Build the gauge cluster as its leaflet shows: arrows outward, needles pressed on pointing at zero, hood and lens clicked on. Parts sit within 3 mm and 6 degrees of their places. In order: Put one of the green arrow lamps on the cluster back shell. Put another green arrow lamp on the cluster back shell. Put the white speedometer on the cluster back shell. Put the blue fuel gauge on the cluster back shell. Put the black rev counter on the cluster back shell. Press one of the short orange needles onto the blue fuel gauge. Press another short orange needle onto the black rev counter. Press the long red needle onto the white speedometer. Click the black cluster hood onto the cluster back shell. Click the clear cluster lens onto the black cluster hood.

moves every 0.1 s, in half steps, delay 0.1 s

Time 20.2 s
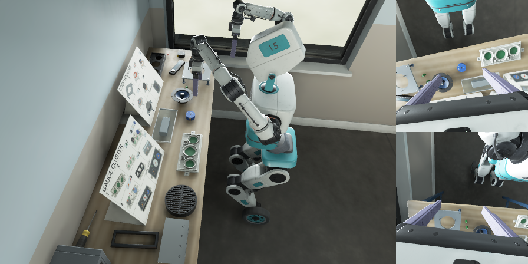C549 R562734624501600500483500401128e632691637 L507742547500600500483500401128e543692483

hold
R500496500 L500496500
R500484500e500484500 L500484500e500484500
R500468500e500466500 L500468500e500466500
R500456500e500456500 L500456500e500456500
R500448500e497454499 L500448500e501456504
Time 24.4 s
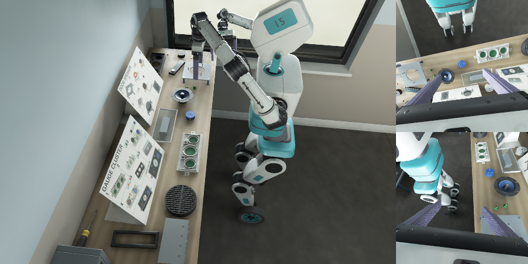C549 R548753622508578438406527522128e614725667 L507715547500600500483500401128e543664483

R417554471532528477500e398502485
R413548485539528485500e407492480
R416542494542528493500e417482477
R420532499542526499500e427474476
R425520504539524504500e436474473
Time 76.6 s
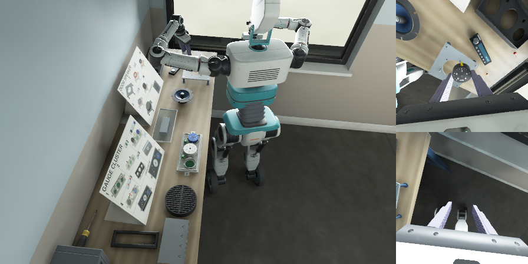C549 R598776672500600500599500512065e673714663 L492762654522596517439500579057e453711573

B474500490
B464500487
B455501483
B448501480
B441501478
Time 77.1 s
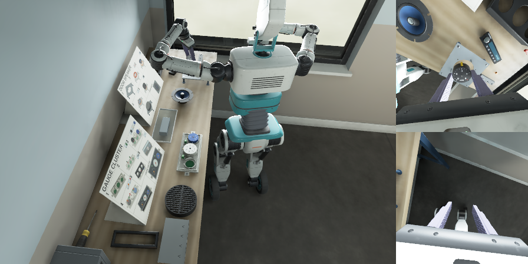C549 R607776653500600500600500507065e679714645 L499762641523596516443500582057e456711563

L502498499 B437501476
B434502474
B434502474
R500500500 B435502475
B437501476
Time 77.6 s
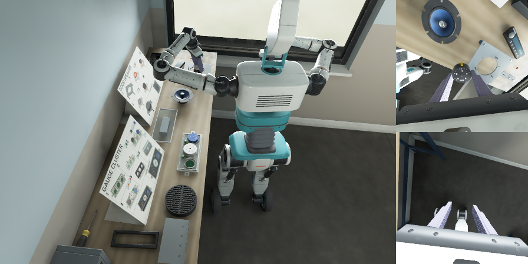C549 R619776620500600500600500498065e692714602 L511762617524596514450500586057e462711542

B441501477
B447501480
B455501483
B463501486
B473500489
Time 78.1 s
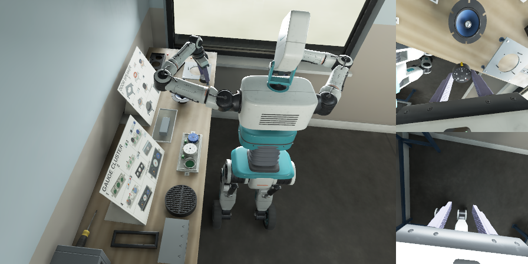C549 R629776585500600501599500490065e699714563 L521762591525596512457500590057e465711522

B483500493
L499502503
B499500504
B501500513
B500500523
